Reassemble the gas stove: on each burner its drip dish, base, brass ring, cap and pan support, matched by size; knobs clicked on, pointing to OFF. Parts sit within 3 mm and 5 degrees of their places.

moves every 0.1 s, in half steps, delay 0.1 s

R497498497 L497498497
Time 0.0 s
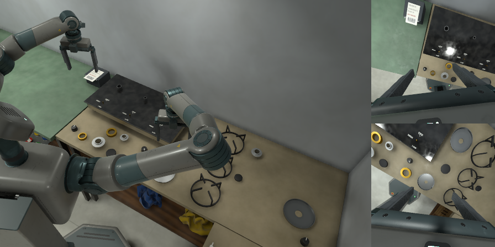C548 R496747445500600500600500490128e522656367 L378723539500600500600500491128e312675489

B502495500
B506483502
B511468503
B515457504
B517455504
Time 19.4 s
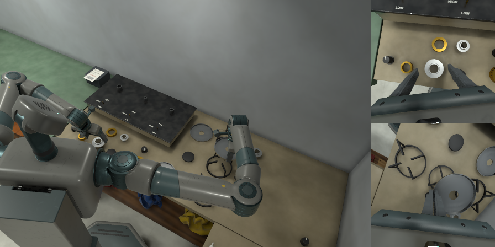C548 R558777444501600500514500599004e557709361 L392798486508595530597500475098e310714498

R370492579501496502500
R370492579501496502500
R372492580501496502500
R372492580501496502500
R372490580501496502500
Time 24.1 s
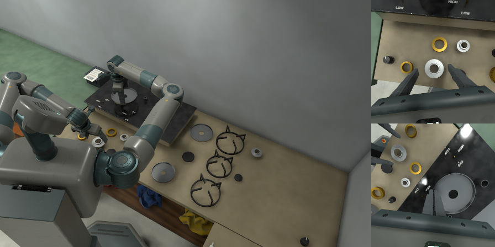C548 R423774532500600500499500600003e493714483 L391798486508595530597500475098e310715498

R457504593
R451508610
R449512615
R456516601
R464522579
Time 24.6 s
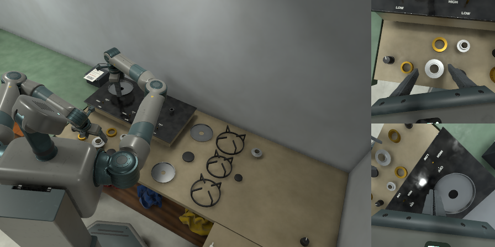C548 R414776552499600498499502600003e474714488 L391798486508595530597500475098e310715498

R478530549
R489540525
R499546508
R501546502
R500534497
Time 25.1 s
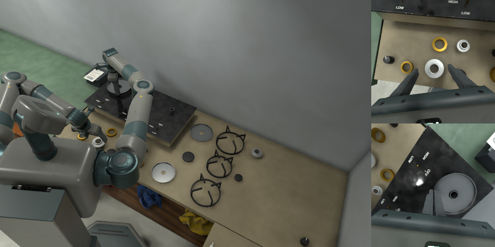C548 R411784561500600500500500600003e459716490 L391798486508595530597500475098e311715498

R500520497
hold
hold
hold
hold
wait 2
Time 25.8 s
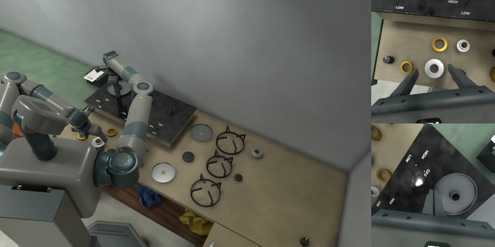C548 R410787561500600500499500600003e459719490 L391798486508595530597500475098e310715498

hold
R500504497500500500518
hold
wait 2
R501492494
R502480493
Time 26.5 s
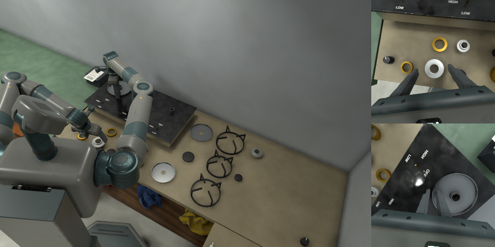C548 R410788561500600500500500600021e459719490 L391798486508595530597500475098e310715498

R510470481
R525466461
R545470435
R563474409
R575476393
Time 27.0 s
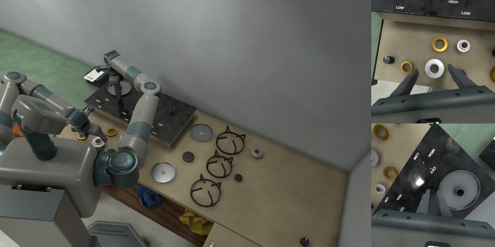C548 R416782553500600501500499600021e473717488 L391798486508595530597500475098e310715498

R581478384
R582482380497500500503e631494454
R581486378
R581488378
R581490378
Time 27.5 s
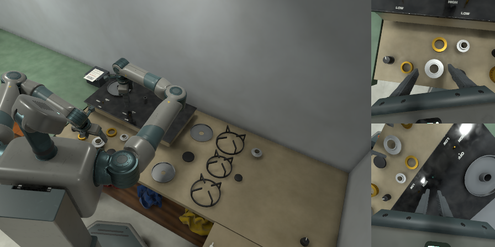C548 R432779529500600501499499600024e501716479 L391798486508595530597500475098e310714498

R583492377497500500503
R583494377
R581498378
R581502378
R580506380497500500503
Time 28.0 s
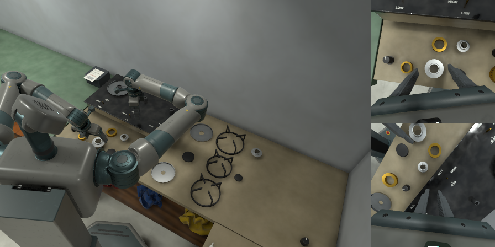C548 R447778508500600501499499600027e519716467 L391798486508595530597500475098e310714498

R580508380
R580512380
R580518380e582504396
R579526382e577506389
R578534384e572508383
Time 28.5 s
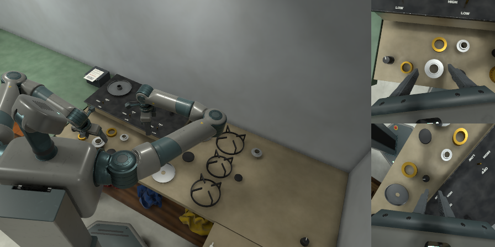C548 R466781481500600501499499600030e541718443 L392798486508595530597500475098e310714498

R575544386e568510379
R571556392
R563568404
R551576421
R535574442
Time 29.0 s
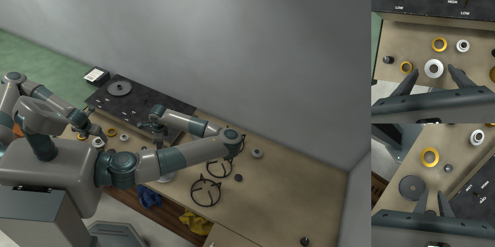C548 R479792462500600501499499600030e552720422 L392798486508595530597500475098e310715498

R520562465
R509546482
R504530492
R501516494
hold
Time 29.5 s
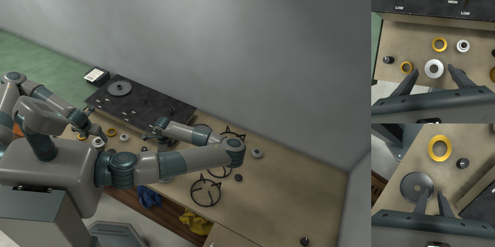C548 R483803456500600500499500600030e555724413 L391798486508595530597500475098e310715498

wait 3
R497500500
hold
R497508500
R497516500
R499524498
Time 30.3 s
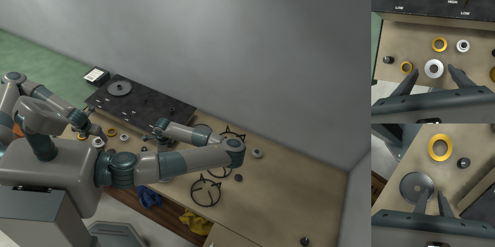C548 R483804456500600500499500600030e554725413 L392798486508595530597500475098e310715498

R499526498500500500489
R499520498
R497512500
R497506500
hold
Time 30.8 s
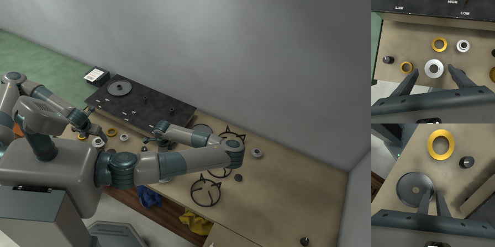C548 R483809456500600500499500600019e554726413 L392798486508595530597500475098e310715498

hold
hold
R499498498500500500481
hold
hold
hold
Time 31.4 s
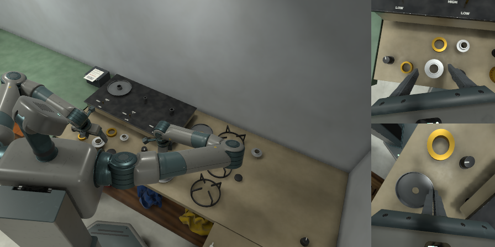C548 R483809456500600500499500600003e554726413 L392798486508595530597500475098e310715498

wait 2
R499478498
R496454501
R491420515501504502500
R484398531500506500500
R473390556500510500500
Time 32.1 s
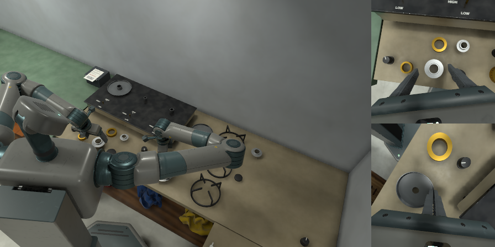C548 R483804457500600500500500600003e554724413 L392798486508595530597500475098e310715498

R466394575499512498500e474468584
R458408594500514500500e461470600
R455420605500516500500e454470608
R449434615500518500500
R448446619502518499500
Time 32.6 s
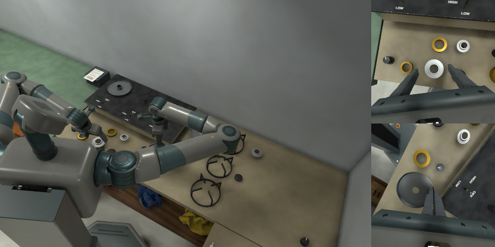C548 R476783472500600500508500600003e549718429 L392798486508595530597500475098e310714498

R447454624502518499500
R446464626502520499500
R446472626502520499500
R445478628503520500500
R445484628503520500500e418488589
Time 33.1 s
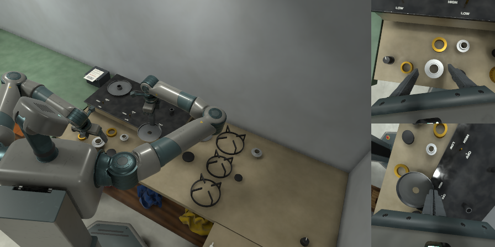C548 R465774500500600499523501597003e532715454 L392798486508595530597500475098e310715498

R445488631503520500500
R445492631503520500500
R445496631502520499500
R447500630502520499500
R447502627502520499500
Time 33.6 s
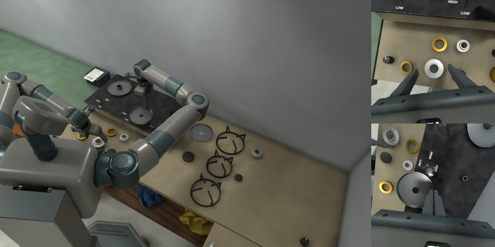C548 R455772525499600499535501594003e518713468 L391798486508595530597500475098e310715498

R450504619504518499500
R456506607504518499500
R467506582504514499500
R476506559503510500500
R487504537
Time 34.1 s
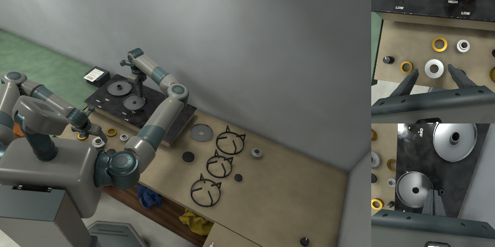C548 R445773550500600499548501588003e494713482 L391798486508595530597500475098e310715498

R492502522
R496500511502502499500
hold
hold
hold
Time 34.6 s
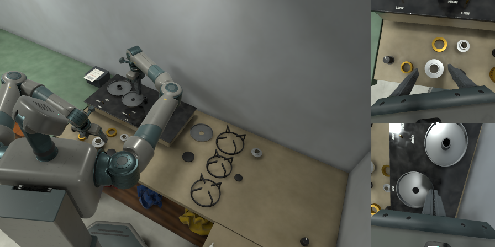C548 R443774554500600500550500587003e491713483 L391798486508595530597500475098e310715498

R500498497
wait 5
R515498509
R531500521
R556506542
R573512557
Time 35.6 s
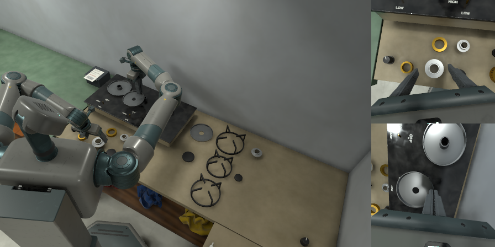C548 R445774555500600500550500587003e491713483 L391798486508595530597500475098e310715498

R574518558
R564526549
R540534532
R523544515
R508546504
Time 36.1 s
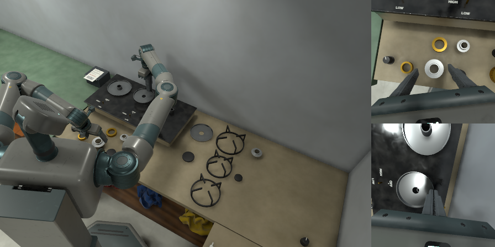C548 R458779566500600500550501587003e486714485 L391798486508595530597500475098e310715498

R502546499
R500534497
R497520497
R499508496
hold
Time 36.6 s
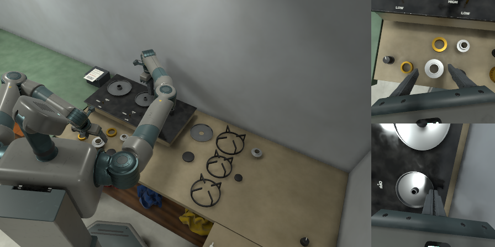C548 R459787567500600500550500587003e484719485 L391798486508595530597500475098e310715498

hold
hold
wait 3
R499498496500500500518
hold
hold
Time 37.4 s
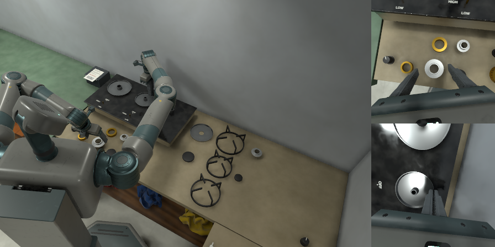C548 R459788567500600500550500587019e485719485 L391798486508595530597500475098e310715498

R499498498
R500492497
R500480497
R508470485
R526466468
R548468445
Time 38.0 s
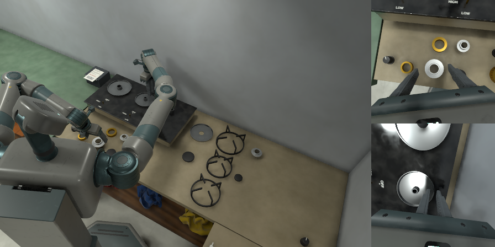C548 R460784566500600500550500587021e488717484 L391798486508595530597500475098e310715498

R570468424
R585470409
R592472401
R594476397500500500504
R594478397
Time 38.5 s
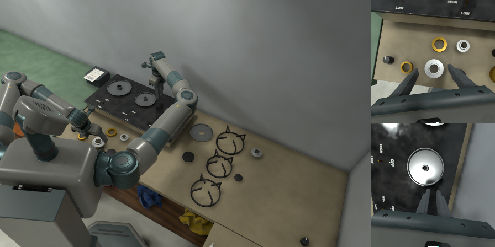C548 R475779551500600500550499587021e508716475 L392798486508595530597500475098e310715498

R594484394
R594488394
R594496394498500501503
R594502397
R594512397
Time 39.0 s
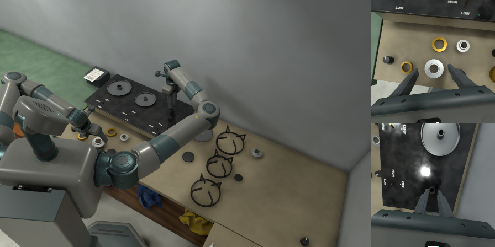C548 R494777530500600501550499587028e531715455 L392798486508595530597500475098e310715498

R592520398e571504400
R590530399e565502397
R589538400e558504398
R586552406
R579564411
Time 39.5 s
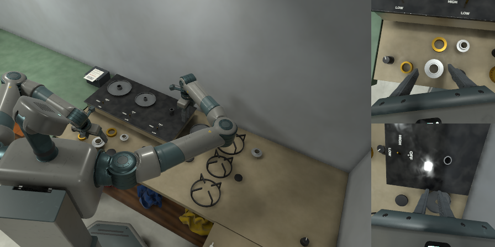C548 R514783510500600501550499587028e547716433 L392798486508595530597500475098e310715498

R570576421
R556580436
R539574453
R523560471
R513542484
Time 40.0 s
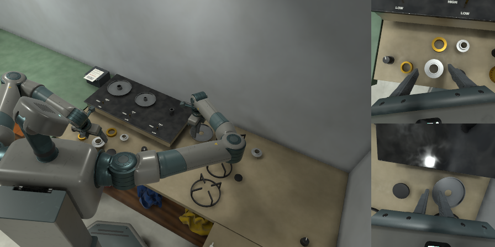C548 R526798496500600500550500587028e554720416 L392798486508595530597500475098e310715498

R504528492
hold
R497506497
R499500498
hold
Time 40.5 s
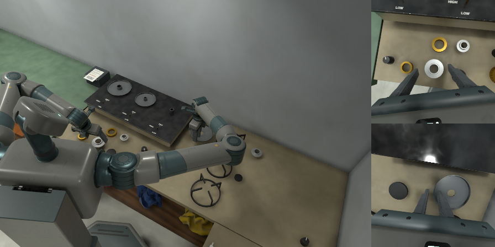C548 R527804494500600500550500587028e554722414 L392798486508595530597500475098e310715498

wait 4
R496496498
hold
hold
R497496500
hold
hold
R497506500e496496508
R498516501e495500512
R498524501e495504512
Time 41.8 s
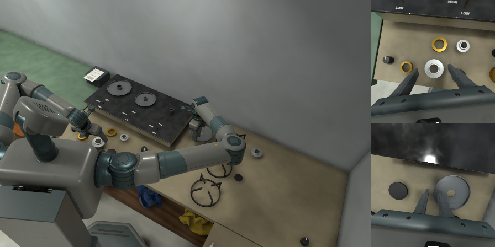C548 R527804495500600500550500587028e554722415 L392798486508595530597500475098e310715498

R497526500500500500491e495510512
R499520498e496510508
R499512498e496504511
Re498500507
hold
